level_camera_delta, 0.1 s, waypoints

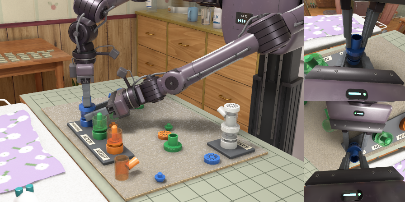R -193 414 1119, 0 100 0, 16 0 -99, 25. L -184 457 1119, -92 39 1, 1 -1 100, 41. Base. Camera 1371, 0 35 94, 100 -1 0

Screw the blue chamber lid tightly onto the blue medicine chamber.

R500501500500502500510 L500501500499500499494 B500500500
